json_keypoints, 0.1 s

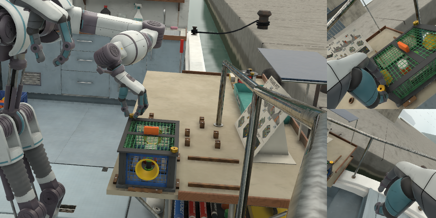R 502 -689 1411, 0 0 -100, 100 1 0, 30, tips 21 33 153, 30 83 155, 6 83 154. L 515 -55 1049, 0 -2 -100, -100 -9 0, 16, tips 22 -39 153, 30 -75 155, 6 -75 154. Base. Camera 1020 -1632 1659, -22 92 -33, 97 25 6
{"right": {"points": [502.5, -689.1, 1531.2, 477.5, -689.0, 1411.2, 527.5, -688.6, 1411.2], "thumb": [21.4, 32.9, 153.1], "index": [29.7, 83.3, 154.7], "middle": [5.9, 83.3, 154.2]}, "left": {"points": [514.8, -52.8, 1169.3, 496.8, -56.3, 1049.3, 532.6, -53.2, 1049.3], "thumb": [21.7, -38.7, 152.7], "index": [30.4, -74.8, 154.6], "middle": [6.0, -75.1, 153.8]}, "base": [0.0, 0.0, 0.000]}

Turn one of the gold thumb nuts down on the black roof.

{"right": {"points": [507.9, -691.0, 1517.1, 481.3, -690.4, 1397.4, 531.8, -688.4, 1396.8], "thumb": [21.5, 32.5, 153.2], "index": [29.7, 83.8, 154.7], "middle": [6.0, 83.5, 154.3]}, "left": {"points": [514.9, -53.1, 1169.0, 504.1, -55.9, 1049.1, 525.1, -54.1, 1049.0], "thumb": [22.7, -52.6, 148.8], "index": [30.0, -66.8, 151.9], "middle": [6.5, -70.7, 152.0]}, "base": [-0.1, -0.1, 0.000]}
